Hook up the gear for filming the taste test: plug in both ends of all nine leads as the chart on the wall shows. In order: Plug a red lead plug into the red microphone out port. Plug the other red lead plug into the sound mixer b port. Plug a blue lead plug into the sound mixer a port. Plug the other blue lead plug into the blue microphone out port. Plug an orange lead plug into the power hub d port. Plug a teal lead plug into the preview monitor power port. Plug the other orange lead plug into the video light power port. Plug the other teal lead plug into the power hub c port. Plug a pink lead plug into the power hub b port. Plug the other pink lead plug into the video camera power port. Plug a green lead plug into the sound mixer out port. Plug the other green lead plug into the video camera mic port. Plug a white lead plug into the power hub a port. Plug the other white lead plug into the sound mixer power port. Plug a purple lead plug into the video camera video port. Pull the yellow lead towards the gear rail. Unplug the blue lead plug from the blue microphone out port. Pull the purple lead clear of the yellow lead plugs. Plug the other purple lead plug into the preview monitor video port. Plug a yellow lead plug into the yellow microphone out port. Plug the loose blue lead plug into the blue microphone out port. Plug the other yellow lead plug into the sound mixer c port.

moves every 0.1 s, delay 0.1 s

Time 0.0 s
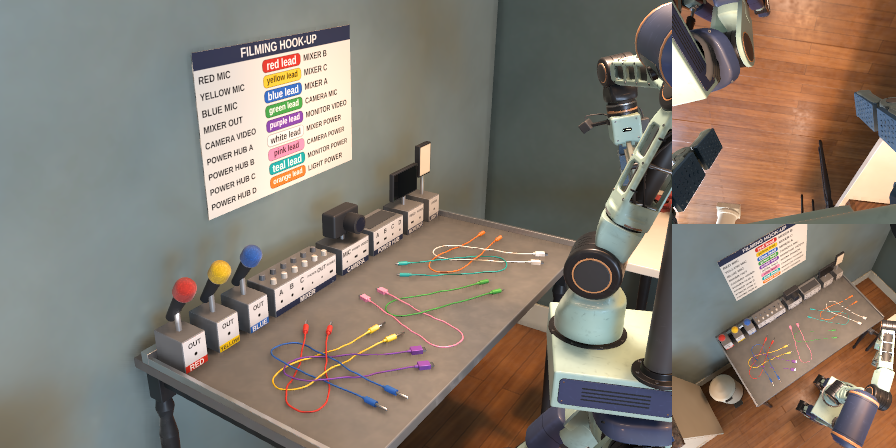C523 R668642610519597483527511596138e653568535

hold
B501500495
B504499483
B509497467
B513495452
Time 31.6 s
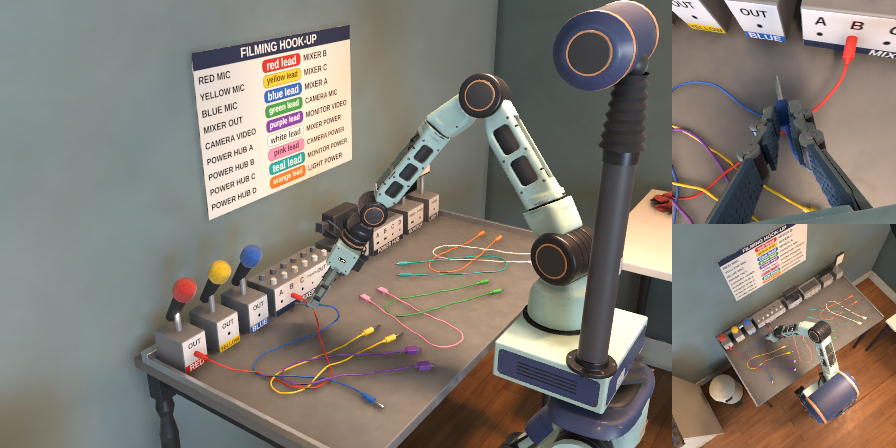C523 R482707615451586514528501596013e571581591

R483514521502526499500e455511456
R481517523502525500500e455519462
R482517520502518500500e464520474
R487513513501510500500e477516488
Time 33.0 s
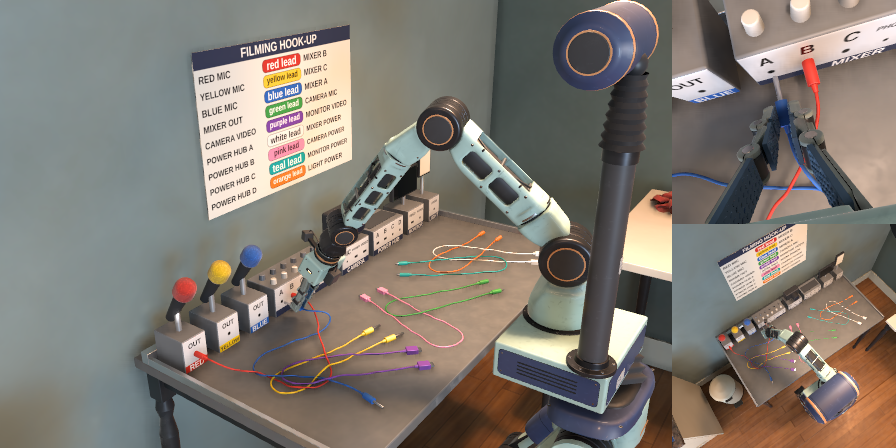C523 R472715625459586532561500579013e552590576

hold
R499500500
R497499500
R495499501
R495499502
R496500503
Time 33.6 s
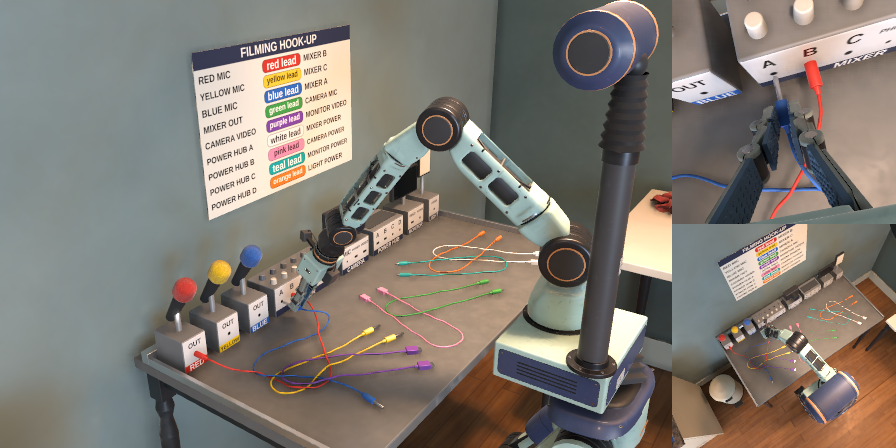C523 R471715626459586532561500579013e552590577

R496500503
R495500504
R493500505
R493501505
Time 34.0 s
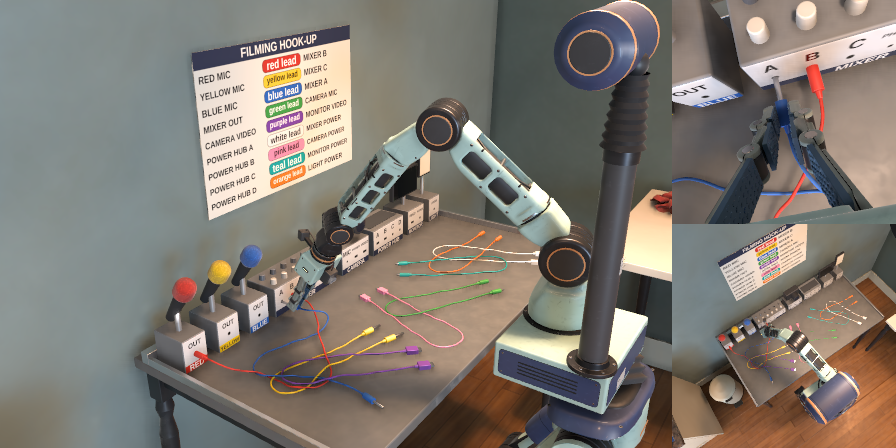C523 R469715627459586532561500579013e551591579

R495500503
R495500504
R494500505
R493499505
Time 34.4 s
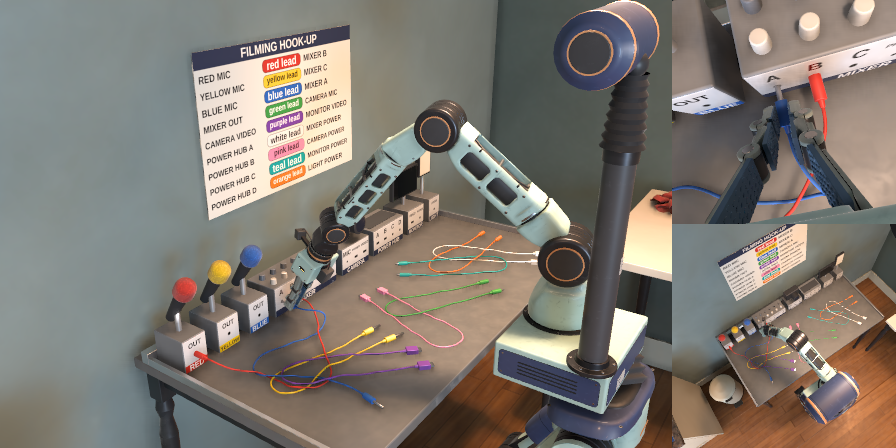C523 R468715628460586531561500579013e551592581

R493499505
R492499505
R491500506501499501500
R490500507
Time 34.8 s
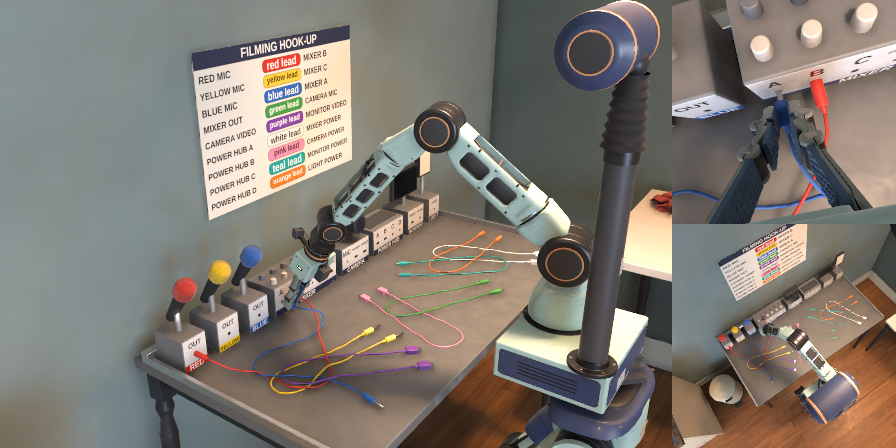C523 R467715629461587531562500579013e551593582

R489499508
R488499509
R488500509
R491500507
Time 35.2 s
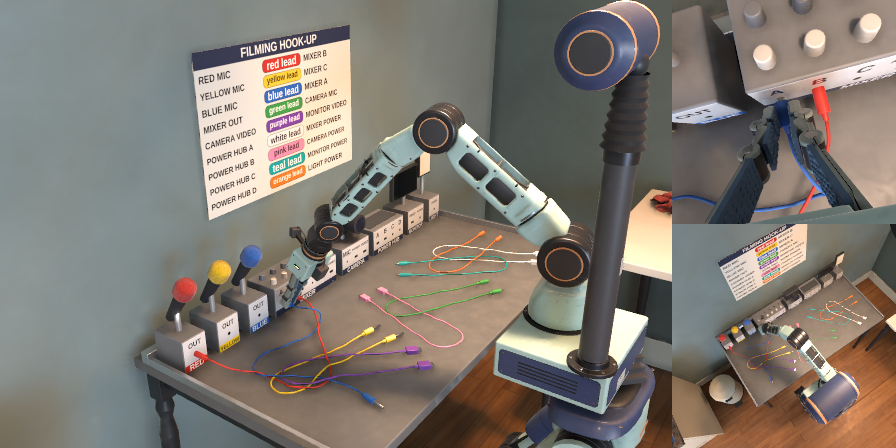C523 R464715631461587531561500579013e550595584

R490500507
R489500508
R490500507
R493500505
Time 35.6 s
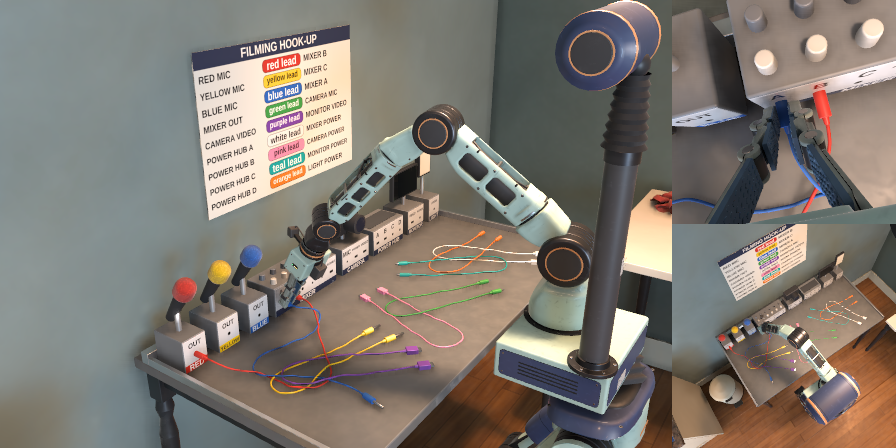C523 R464715631462587530561499579013e550595585

R495500504
R497500502
R499500501
R500500500
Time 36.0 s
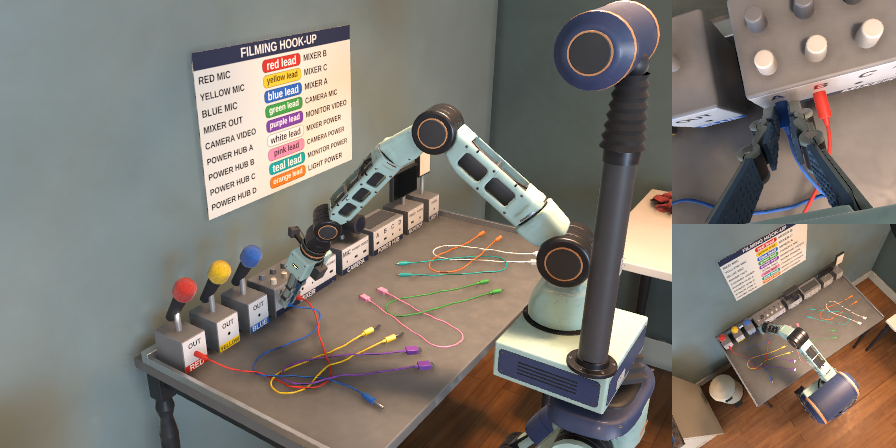C523 R464715631460586531561500579013e550594584

hold
hold
hold
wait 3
R500499500500500500519
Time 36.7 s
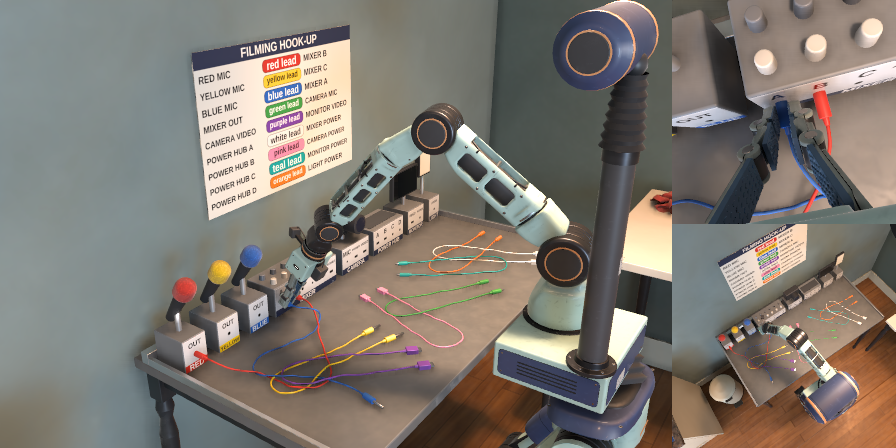C523 R464715631459586531561500579013e550594583

hold
hold
hold
R501498499
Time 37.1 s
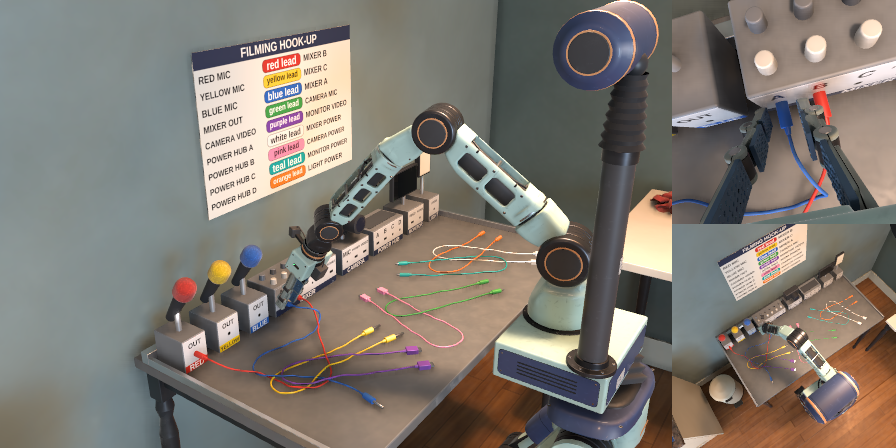C523 R464714631459586531561500579032e550594583

R503492497500499500500
R508485492500495500500
R514480484500487500500
R518481476500478500500
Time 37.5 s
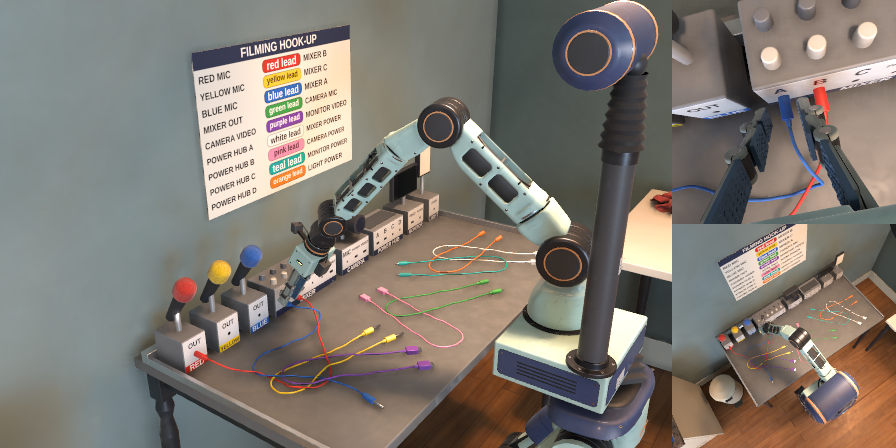C523 R468709627457586528553500585032e557588584

R520486471499471499500
R519492468499468499500
R518495468499466500500
R518497466499465500500
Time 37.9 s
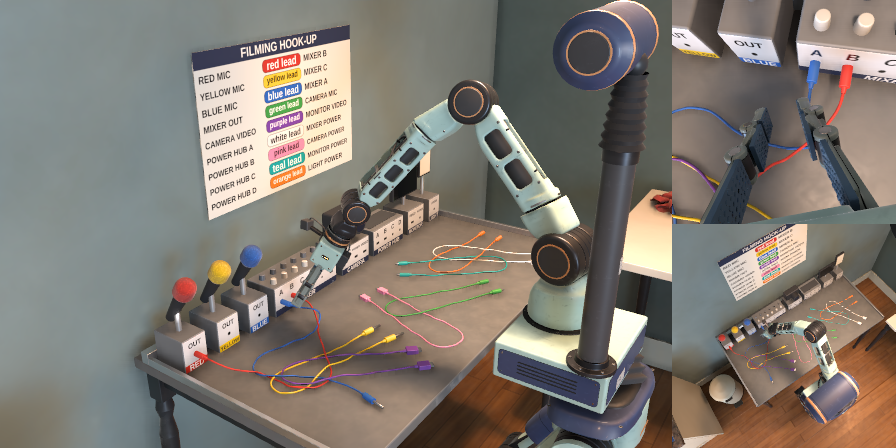C523 R476705613450586507510498599032e575585601

R518498468499465500500e542527559
R517499468498465500500e537535557
R517499468498465500500e530540550
R516498467499465501500
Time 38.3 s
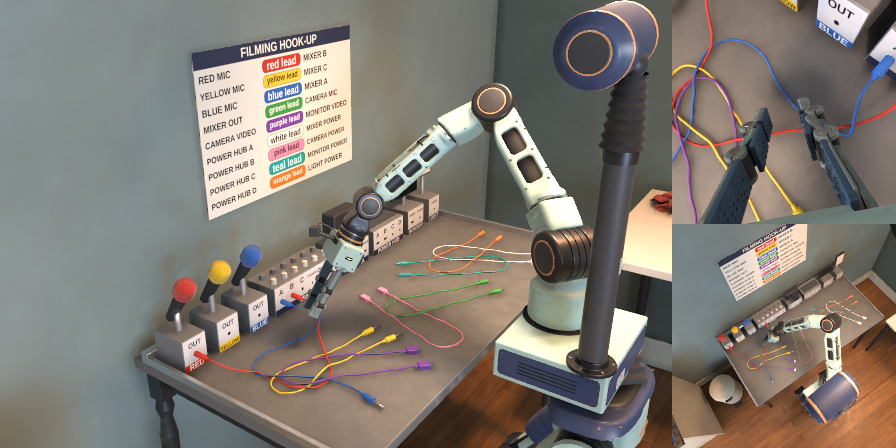C523 R484704599454587482460498592032e589597622

R516499467499465501500
R517500467498465500500
R517501467499465499500
R516501467499465499500
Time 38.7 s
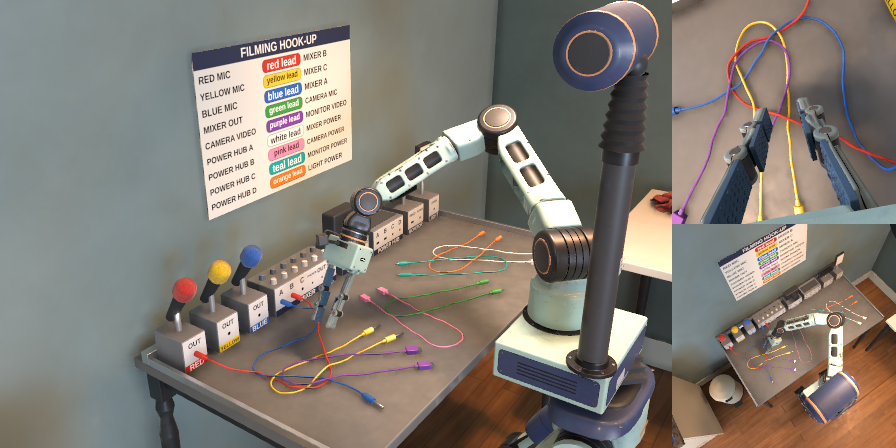C523 R491704586469587461420498560032e592612633

R516501465499466500500
R516501466499466500500
R516501466500466500500e473522500
R516503466500466499500e469521496
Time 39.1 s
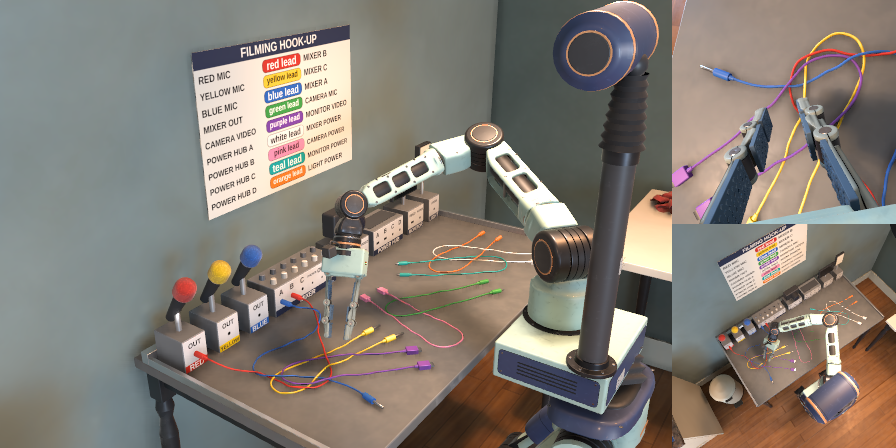C523 R498704571493587451401498512032e582622634

R516504466500466499500
R516505465500466500500
R516506465500466500500
R516509466500467500500
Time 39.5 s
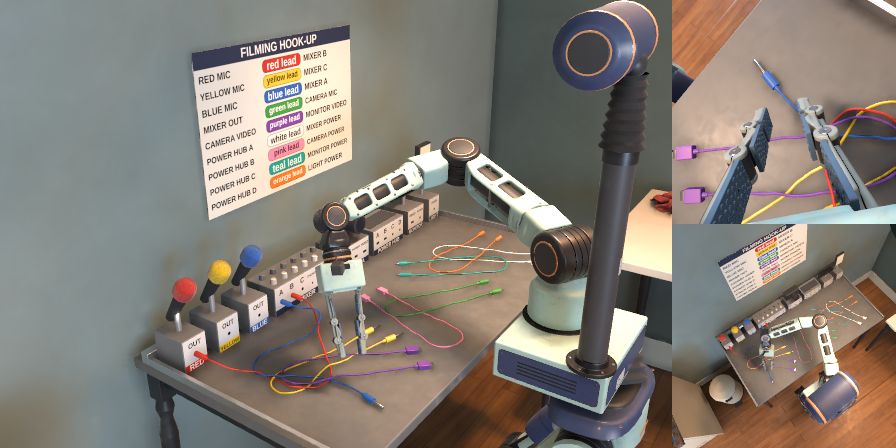C523 R505706556518587454408499462032e567628629

R515512468500470500500
R513513474500476500500e470514481
R508513483500484500500
R503511492500492500500
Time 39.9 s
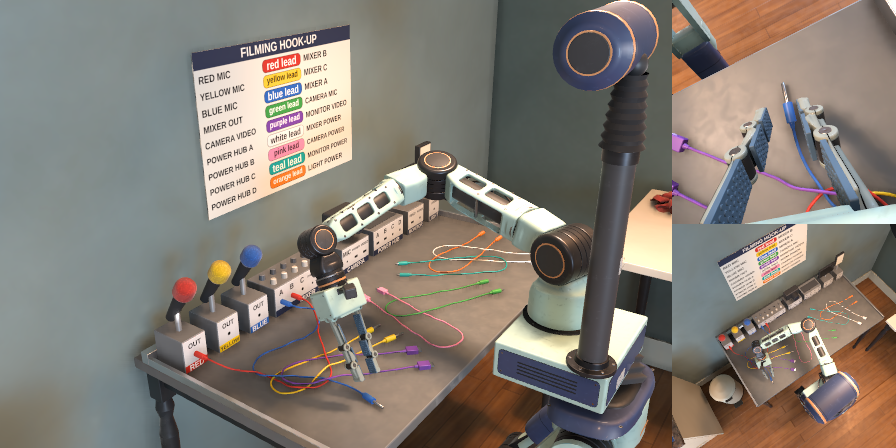C523 R510712544534587464428500431032e554634621

R501506497
hold
hold
hold
R499503500500502500500
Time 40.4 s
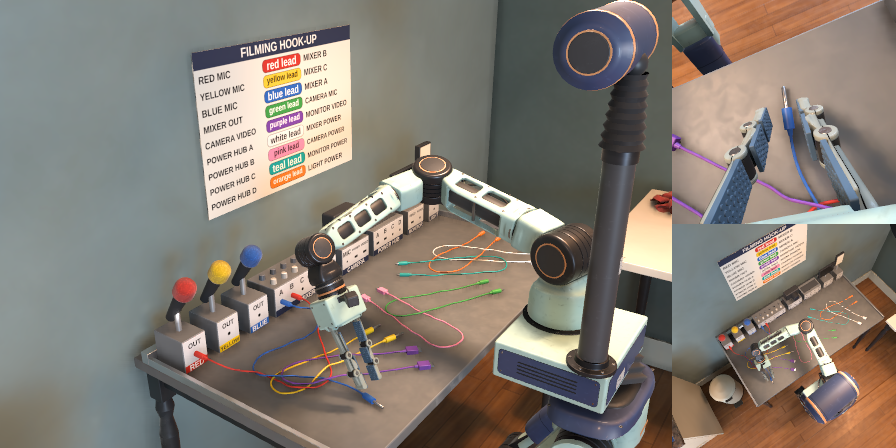C523 R510713544534587465429500429032e553635621

R499508500500505500500
R499517500500506500500
R500524500500505500500
R500522499500503500500
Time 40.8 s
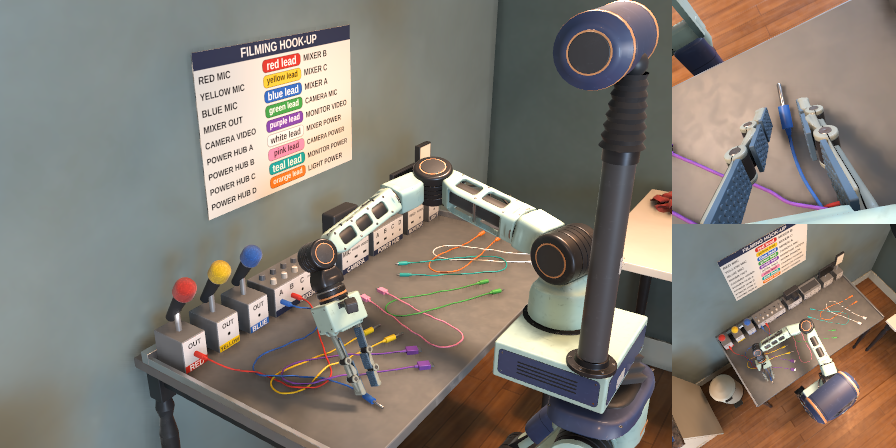C523 R510720544532587463424500435032e554637622

R500515500
R500507500
hold
hold
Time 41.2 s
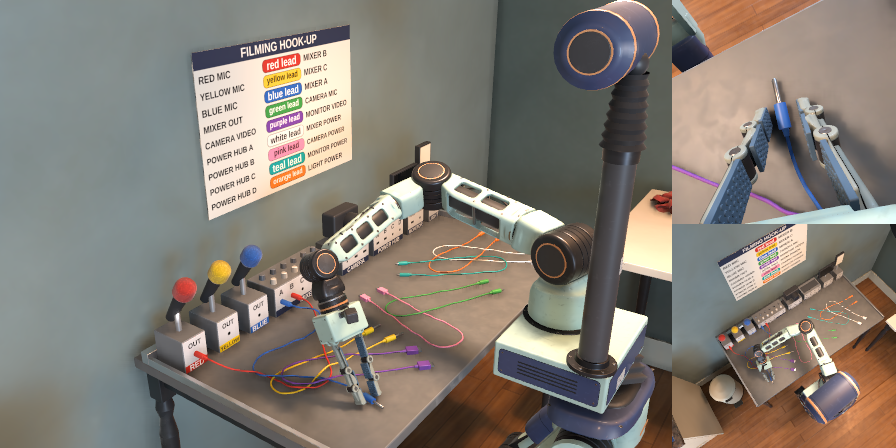C523 R510723543532587462424500435032e553639622

R499499500
R499494501
R499494502
R499498503
R499504502
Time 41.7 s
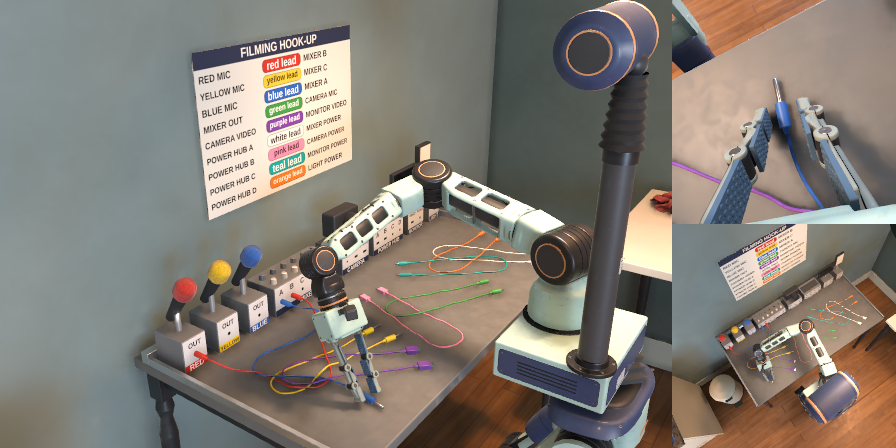C523 R509722544531587462424500435032e554638622

R500507501e499508501
R500505500
hold
hold
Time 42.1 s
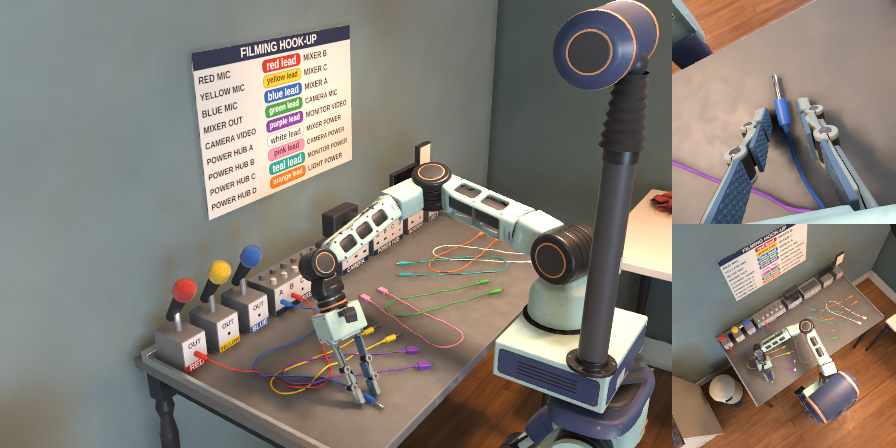C523 R509723544531587462424500435032e554639622

R499501500500500500490
R499501500500500500490
R499501500500500500490
R499500500500500500474
hold
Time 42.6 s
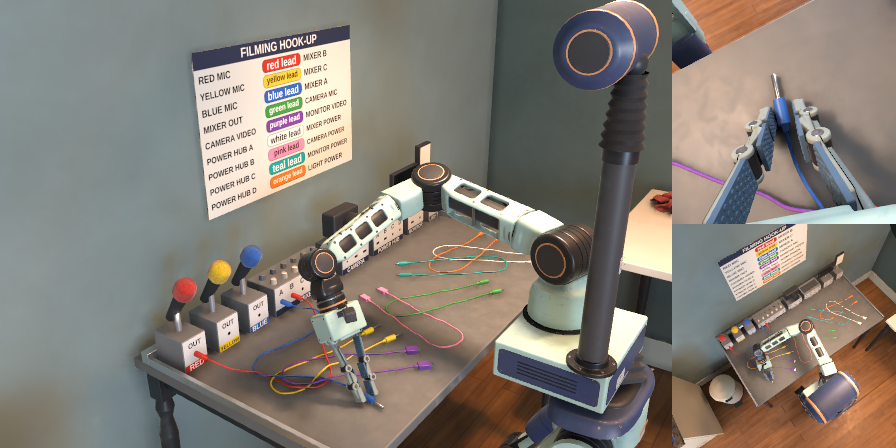C523 R509723544532587462424500435020e554640622

R500499500
R500493501500501500500
R499485502500503500500
R495476507500510500500
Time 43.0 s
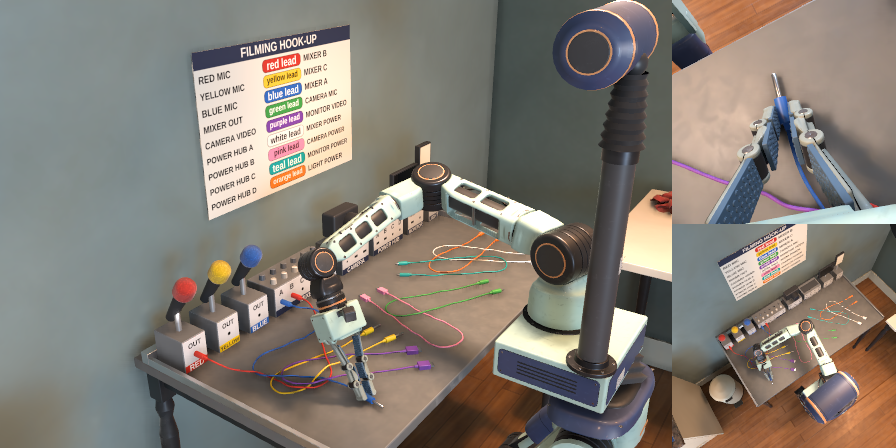C523 R509721545531587462423500436013e555638622

R490470514500518500500
R487471520500526500500
R485477524500530500500e534482518
R484484525499532500500e534485516
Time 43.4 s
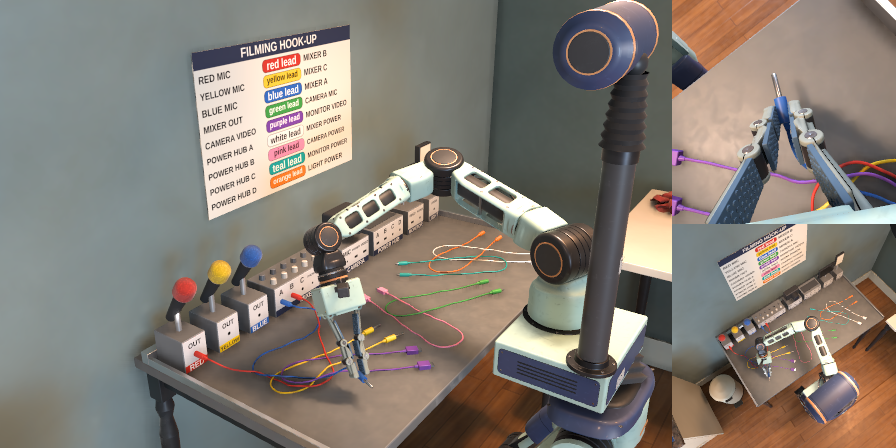C523 R505710551518587455407499462013e566629629

R483488525499534500500e533484513
R482491525500534500500
R482494526500534500500
R483497525500534500500
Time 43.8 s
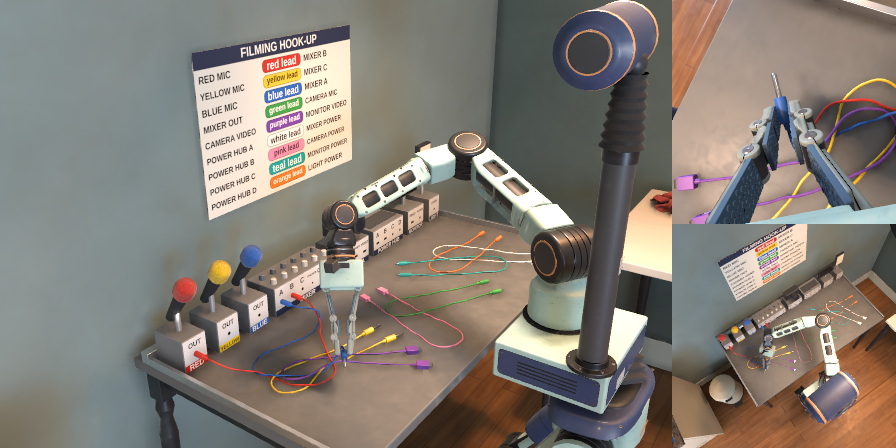C523 R497705562493587451401499512013e580620633

R482497525500534500500
R482498525500534500500
R482499525500534500500
R482499524501534501500e504464478
